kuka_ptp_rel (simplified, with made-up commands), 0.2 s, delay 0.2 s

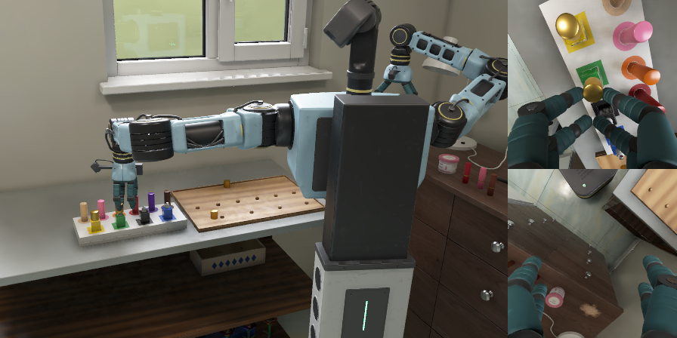R joints 121 57 -95 106 112 -105 -4, 422 -239 1121, 0 0 -100, 57 82 0, 112, tips 19 -66 131, 19 66 131, -19 66 131, -19 -66 131. L joints 87 119 -100 105 88 -78 164, 245 588 880, 0 0 -100, 100 -5 0, 17, tips 18 17 130, 19 -16 130, -19 -7 128, -19 9 128. Torso joints 677. Base. Camera -1201 407 1552, 92 -12 -36, -11 -99 3

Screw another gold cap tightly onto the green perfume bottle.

R: PTP_REL {A1 -0.01, A2 -0.07, A3 0.00, A4 -0.04, A5 0.00, A6 0.00, A7 0.03}
L: PTP_REL {A1 -0.13, A2 -0.17, A3 -0.29, A4 -0.17, A5 0.00, A6 0.40, A7 0.00}
L: GRIP(2.4)
